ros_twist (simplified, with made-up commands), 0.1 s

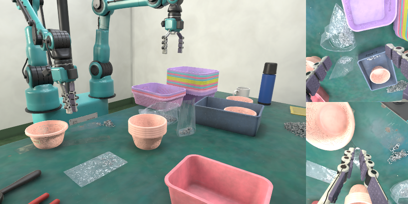R 373 -204 874, 9 4 -99, -29 96 1, 13. L 479 300 1072, 0 0 -100, 0 100 0, 116. Camera 1138 -587 1143, -63 72 -29, 75 67 2

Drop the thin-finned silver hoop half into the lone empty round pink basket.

right_twist: {linear: {x: -0.024, y: -0.220, z: -0.029}, angular: {x: -0.05, y: 0.17, z: 0.07}}
right_gripper: {position: 0.013}
left_twist: {linear: {x: 0.000, y: 0.000, z: 0.000}, angular: {x: 0.00, y: 0.00, z: 0.00}}
left_gripper: {position: 0.116}
